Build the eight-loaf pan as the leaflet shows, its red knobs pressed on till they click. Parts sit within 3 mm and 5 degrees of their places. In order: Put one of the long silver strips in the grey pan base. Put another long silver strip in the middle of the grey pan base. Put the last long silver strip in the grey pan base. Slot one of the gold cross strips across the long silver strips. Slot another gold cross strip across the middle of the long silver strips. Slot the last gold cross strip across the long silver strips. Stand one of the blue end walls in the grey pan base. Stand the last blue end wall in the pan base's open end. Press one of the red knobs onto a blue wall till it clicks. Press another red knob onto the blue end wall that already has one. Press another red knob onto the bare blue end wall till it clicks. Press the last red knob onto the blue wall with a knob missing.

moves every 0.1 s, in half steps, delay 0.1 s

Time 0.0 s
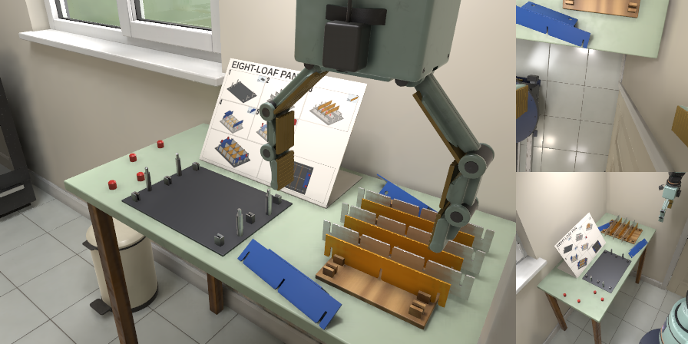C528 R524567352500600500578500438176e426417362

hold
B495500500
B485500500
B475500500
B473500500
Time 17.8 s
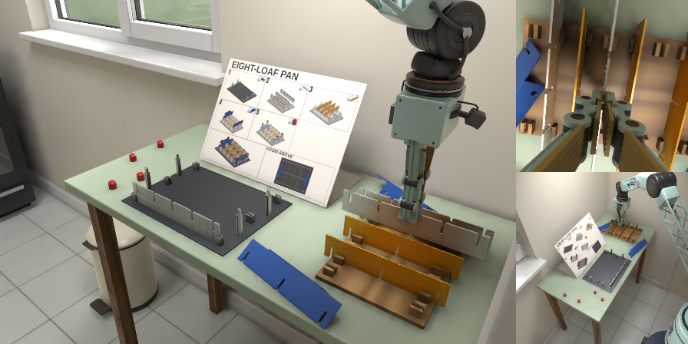C528 R570609424501600500440501420002e468471398

R470438513
R444466525
R423486534
R411498539
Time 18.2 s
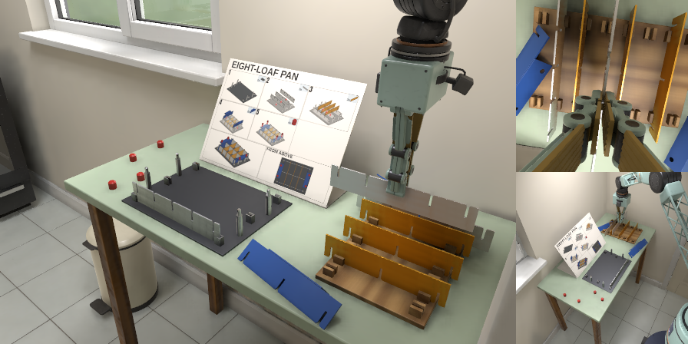C528 R559601429502600501440501420002e459459400

R407500540
R405500539499502504500
R405502539
R406502542
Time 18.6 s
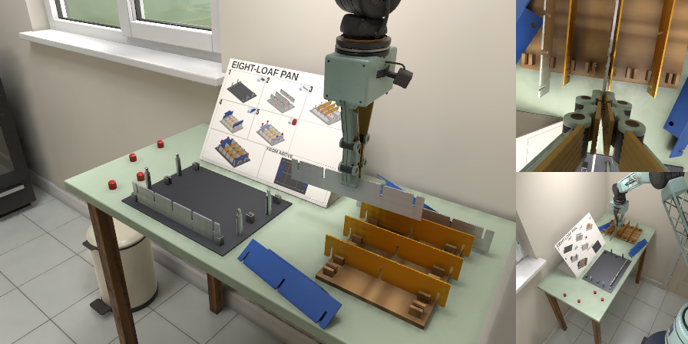C528 R538601437503600500439501421002e447447405

R409502540501500504500
R407502540
R407502540
R407502540
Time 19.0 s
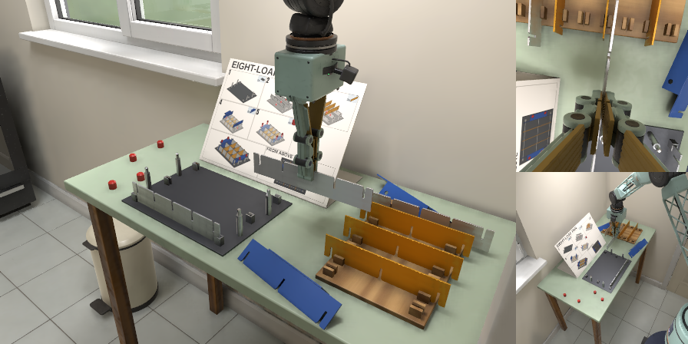C528 R518602446502600500439502421002e436438410

R407502540
R407502540501502504500
R407500540
R407502540
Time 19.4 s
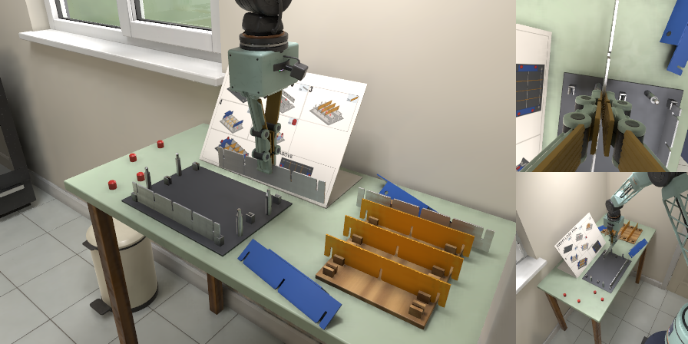C528 R497603455502600500438502422002e425431416

R407502540
R407502540
R409502540
R418510536
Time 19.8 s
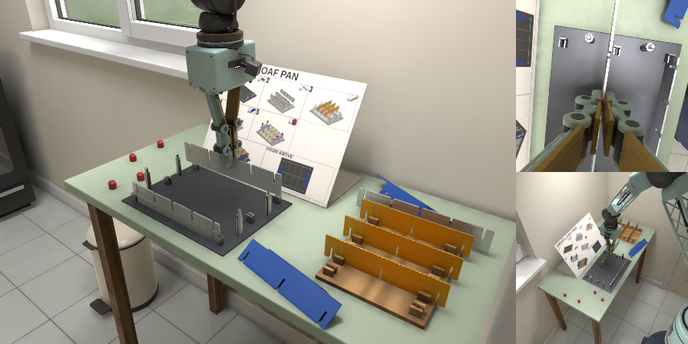C528 R476603464502600500438502422002e414426422

R432518530
R458526520501502504500
R481530509
R497522503
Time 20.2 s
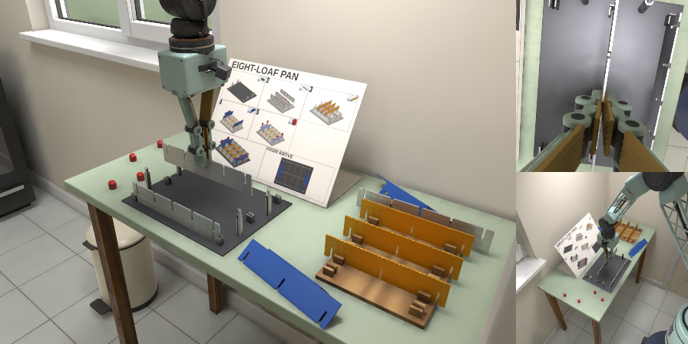C528 R466609468501600500437501422002e412427427

hold
hold
hold
R500508500498500499500
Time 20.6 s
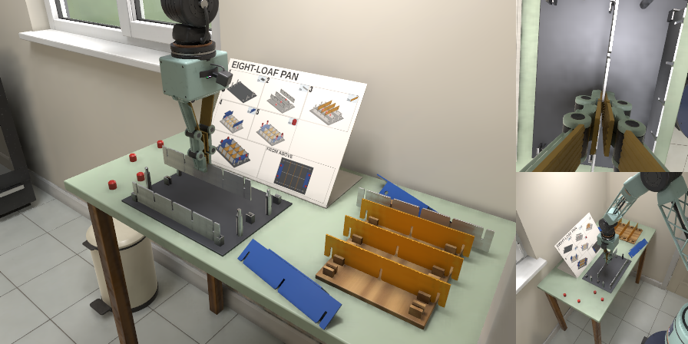C528 R466609468500600500437501422002e413428427

R499514502497500497500
R499520504
R499522502497498495500
R500526500
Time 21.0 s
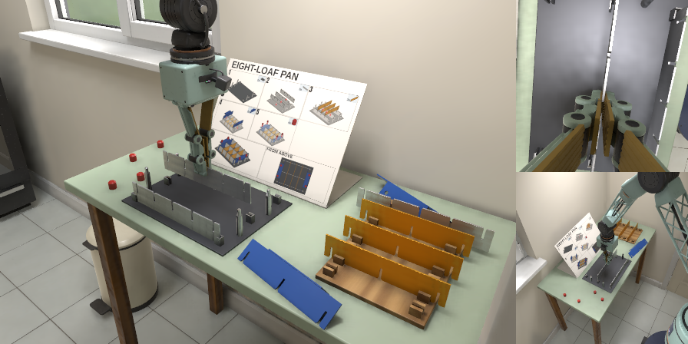C528 R466614469502600498438500422002e414430430

R500528500499500498500
R500526500
R499522502
R498512501
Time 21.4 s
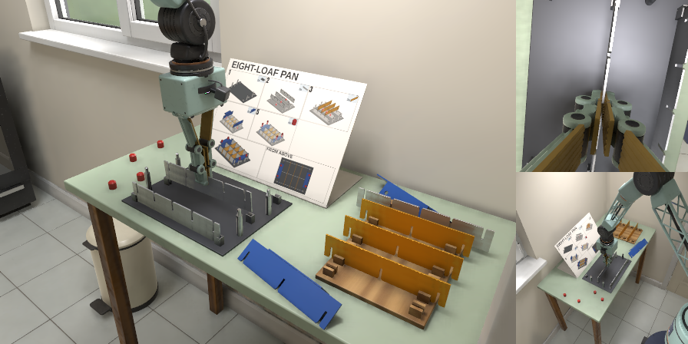C528 R466620469503600498438500422002e417433433

R498508501
R498508501501500502500
R500512500
R500516500503500503500
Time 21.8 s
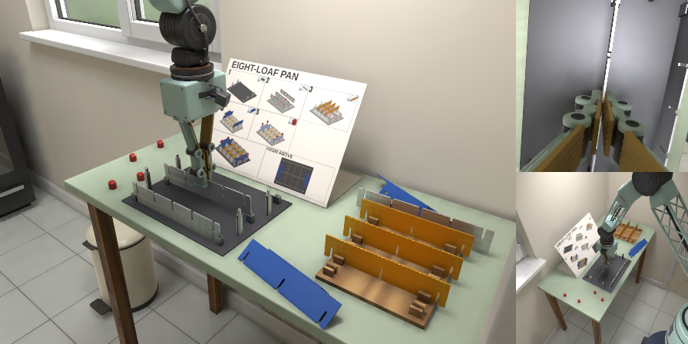C528 R466622469501600499437500422002e418435433

R500514500
R501510498501500502500
R502506501
hold
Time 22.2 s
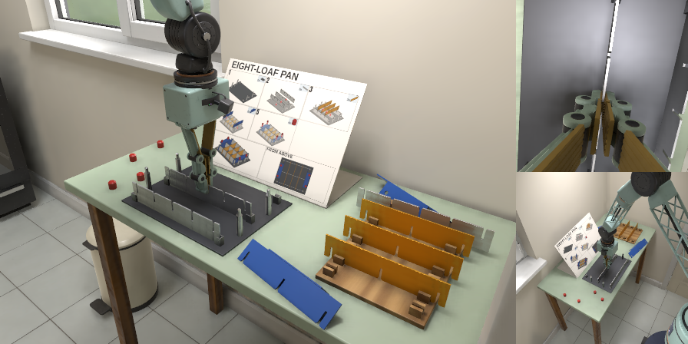C528 R466624469500600500438500422002e420436433

R500502500
hold
hold
R500500500
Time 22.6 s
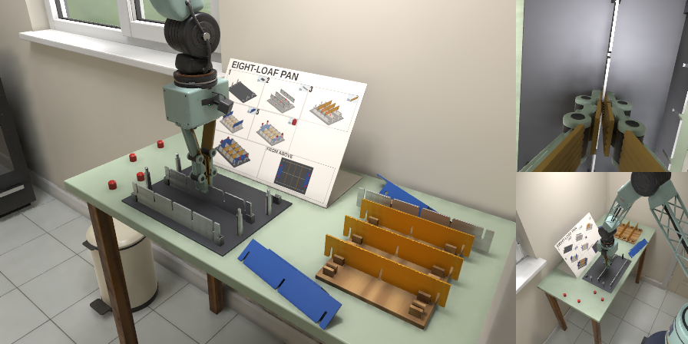C528 R466624469500600500438500422002e420436433

hold
hold
hold
R500500500500500500518
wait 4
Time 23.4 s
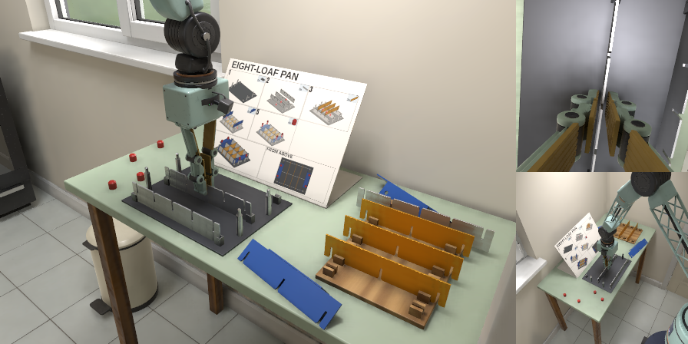C528 R466624469500600500437500422024e420436433

hold
R502490499
R507468498
R518448494502500501500
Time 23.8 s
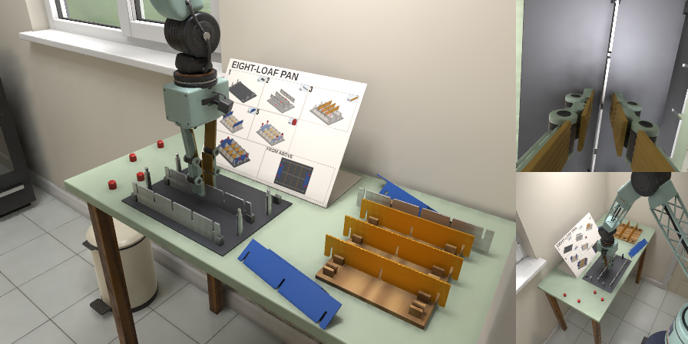C528 R466622468500600499438500422024e419435432

R542444488
R571456481500500500500
R592476479
R602492475
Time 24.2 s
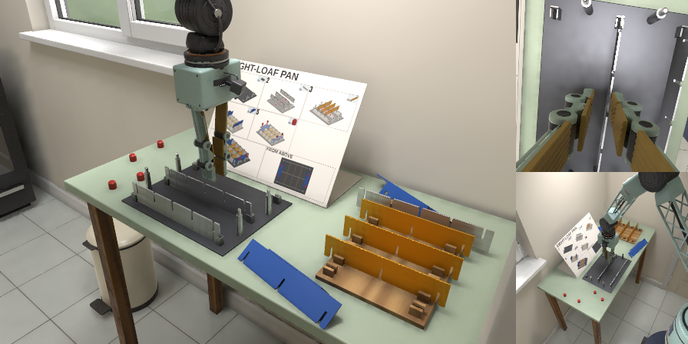C528 R478611466501600500438501422024e421432425

R606500474
R606500474501498498500
R607502472
R607502472
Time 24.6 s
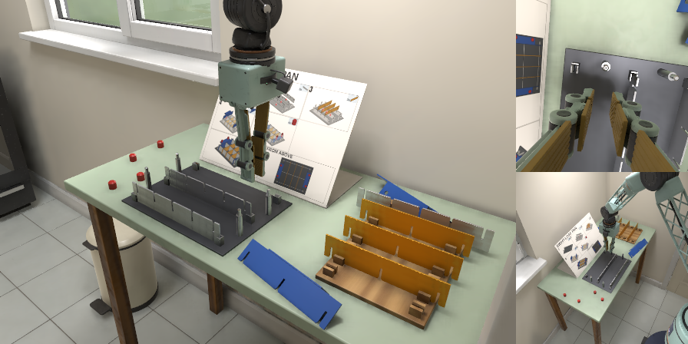C528 R501611460499600501438500421024e434440420

R606500474
R604500474
R605502472499500496500
R606502474
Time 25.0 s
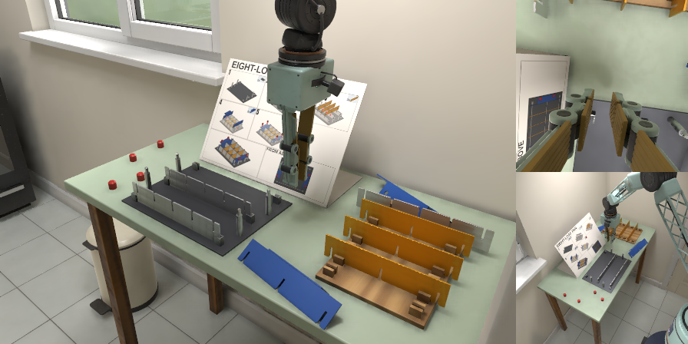C528 R524610454499600501439500421024e445450416

R606502474
R606502474
R606502474499498496500
R606502474
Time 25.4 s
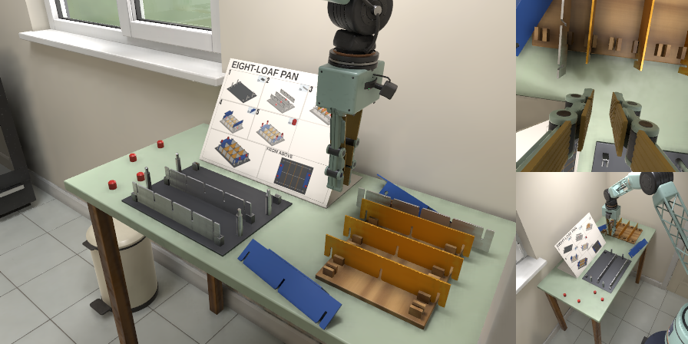C528 R547610448499600500439499421024e458463412

R606502474
R604502474
R602502475
R590504478
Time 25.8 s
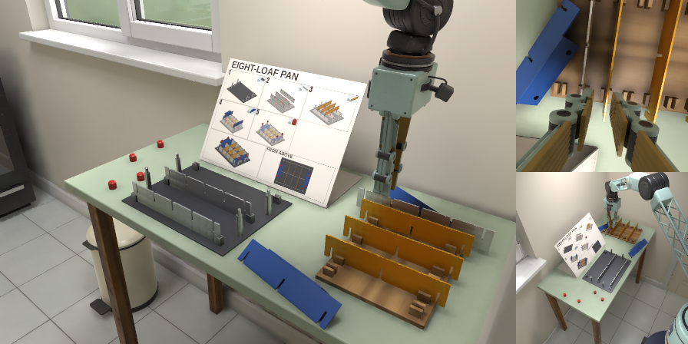C528 R570610442498600500439499420024e470480408

R568504485
R544504491
R521502497
hold
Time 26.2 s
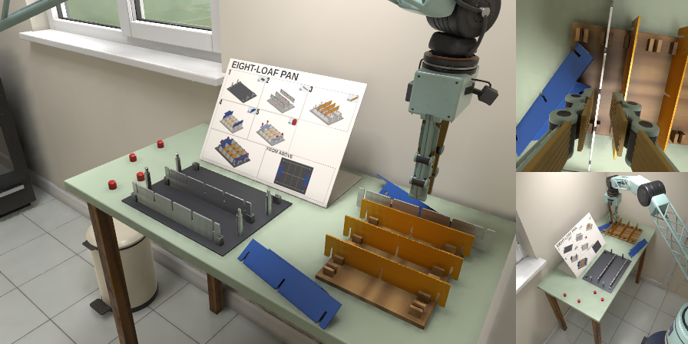C528 R582610439499600500439499420024e475491407

hold
hold
hold
hold
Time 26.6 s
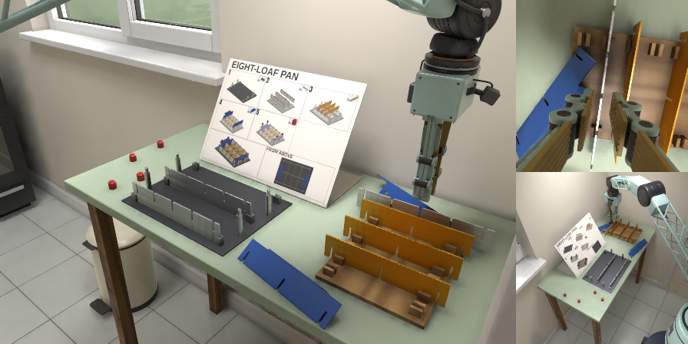C528 R583610439500600500439500421024e475490407

R499500502
hold
hold
hold
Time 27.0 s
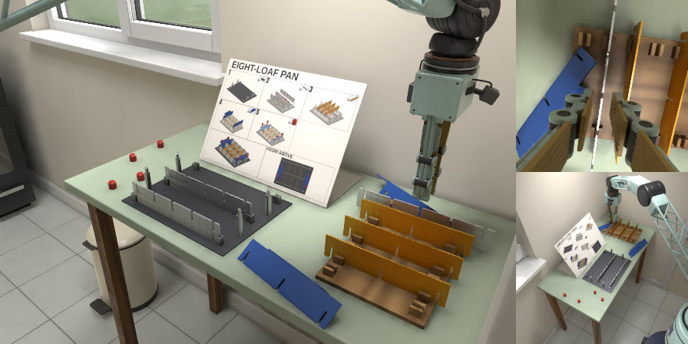C528 R583610440501600500439500421024e475489407

R500518500
R500538500
R502550501
R500544500
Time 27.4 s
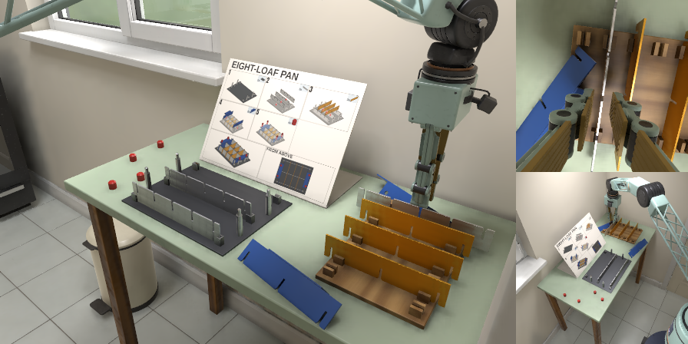C528 R583617440500600500439500421024e476493408

R500536500
R501526498
R500514500
R500504500
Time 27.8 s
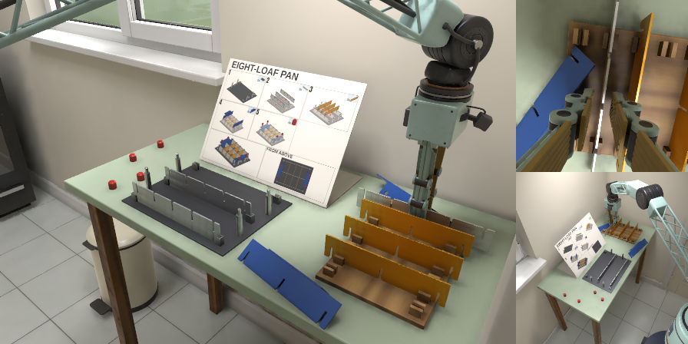C528 R583623439500600500439500421024e477496408

hold
R500498500502500501476
R500500500
hold
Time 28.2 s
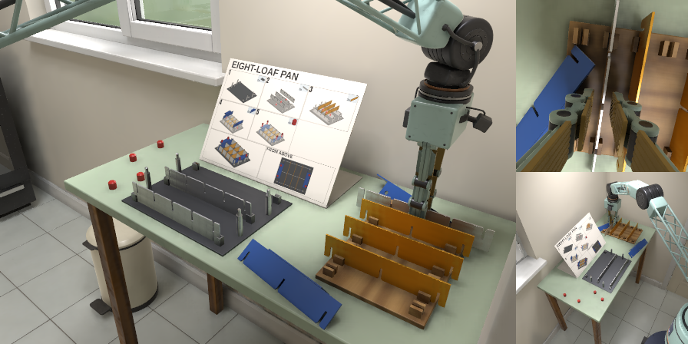C528 R583623439500600501439501420018e477496407

hold
hold
hold
hold
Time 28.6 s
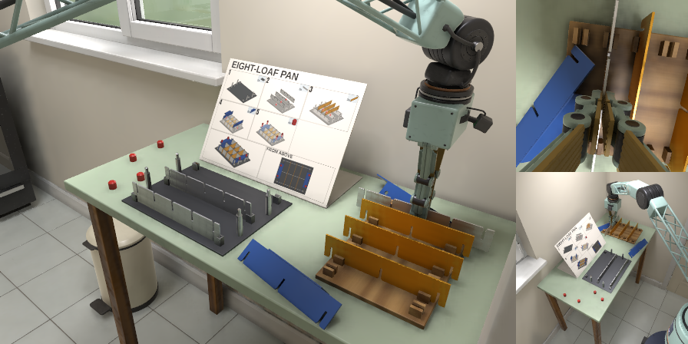C528 R583623439500600501439501420002e477496407

hold
R500482500
R500460500
R500430500
R498416499
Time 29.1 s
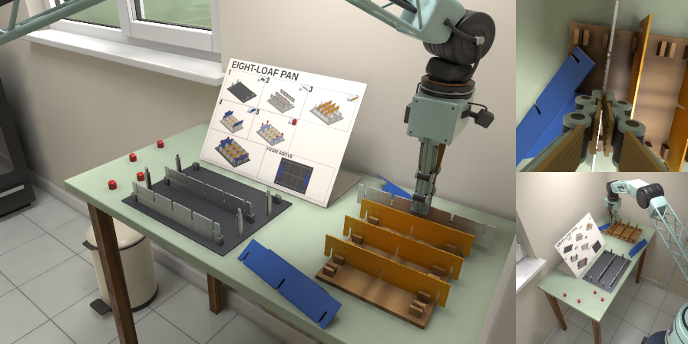C528 R583617439501600501439501421002e475491407

R485420500
R470436503
R444464510
R421486519
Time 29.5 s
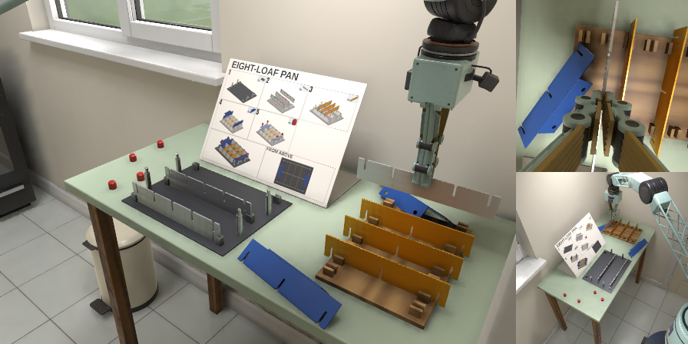C528 R578601440501600501439501421002e469477406

R409498530498500501500
R407500538
R408500544
R410500545
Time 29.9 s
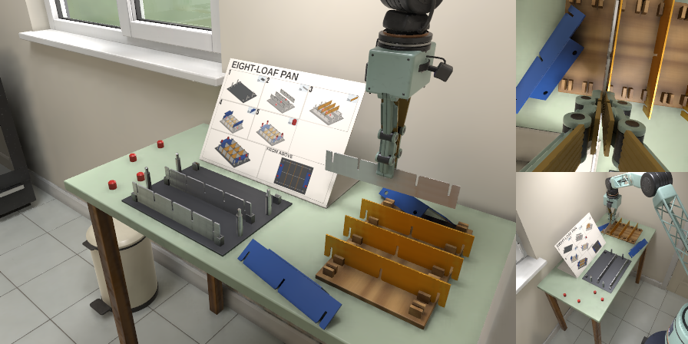C528 R558601447502600500439502421002e457461411

R409500547
R409502547501502504500
R411502547
R411500547
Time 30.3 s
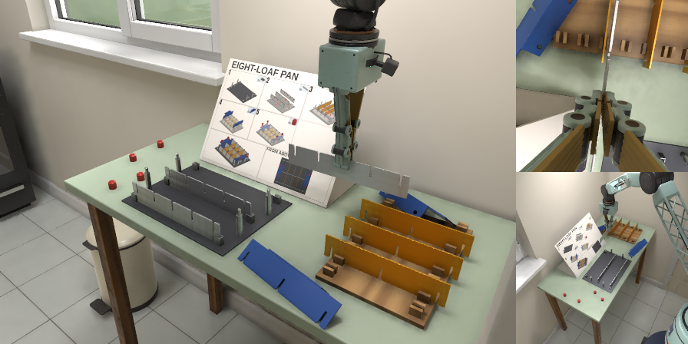C528 R539602457502600500439501421002e446451417

R413500549
R411502549
R411502549
R411502549
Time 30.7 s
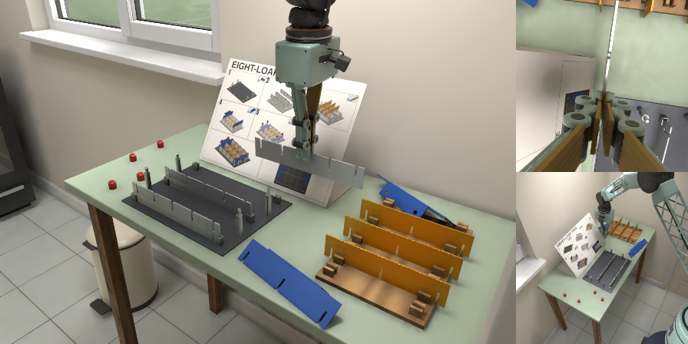C528 R519602468502600500438501421002e435443423

R411502549
R413502548501502504500
R411500547
R413502548
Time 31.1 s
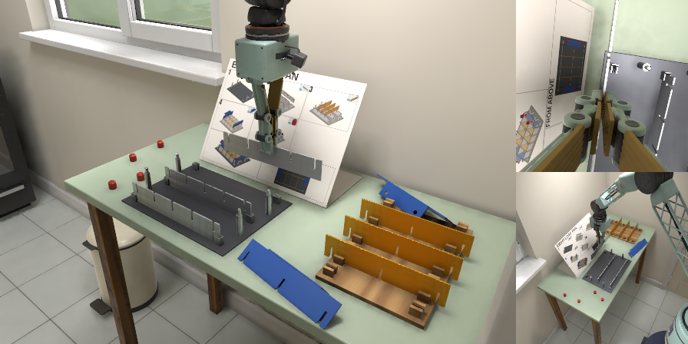C528 R499603478501600500438501422002e425438430

R420508543
R437518537
R461526523
R483530510
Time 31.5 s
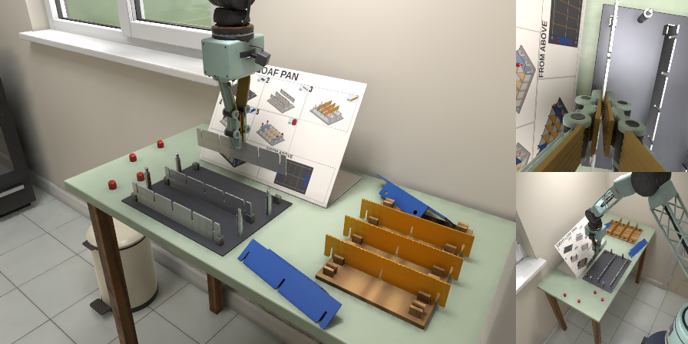C528 R483605487501600500438501422002e419436436

R498522501
hold
R500498500
hold
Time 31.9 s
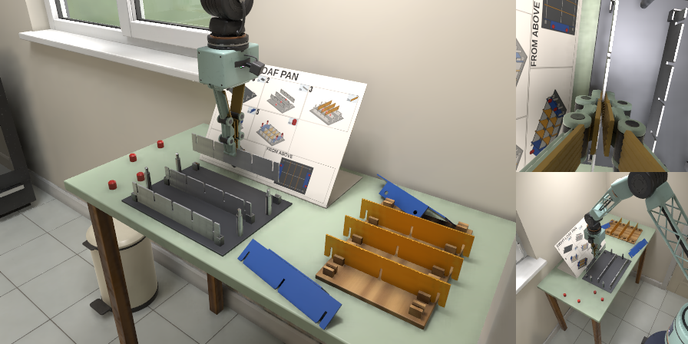C528 R482609488500600501438500422002e420438436

R500500500499500498500
R502506501
R499514502497502497500
R499522502495502497500
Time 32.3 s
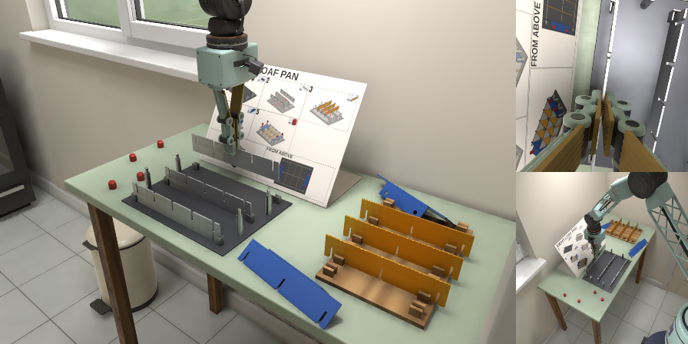C528 R482610488501600500438500422002e420439438

R499524504495500495500
R499524502
R500526500
R501526498
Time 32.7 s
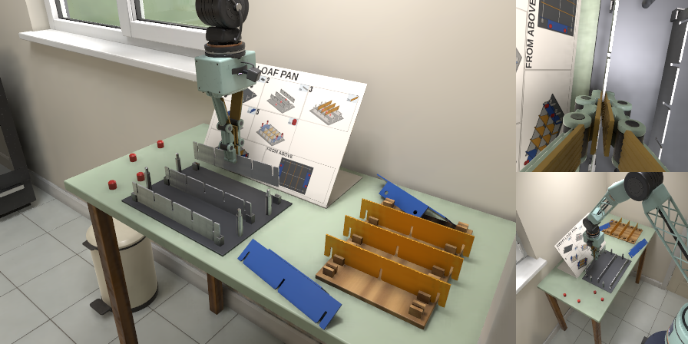C528 R482615488503600497437500422002e421442441

R500524500
R498514501
R495508503
R498508501
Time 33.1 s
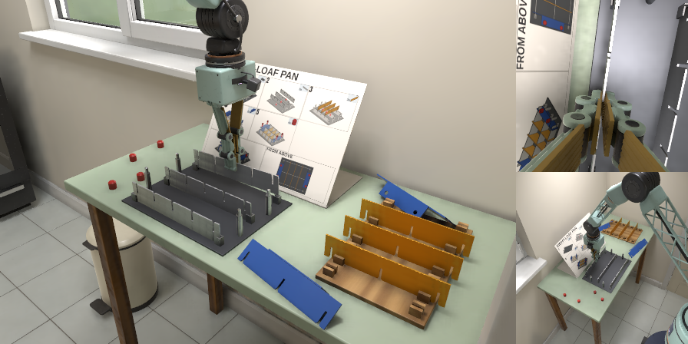C528 R482620488503600497437500422002e422444442

R500512500501500502500
R502514499503500503500
R501514498503500503500
R500510500
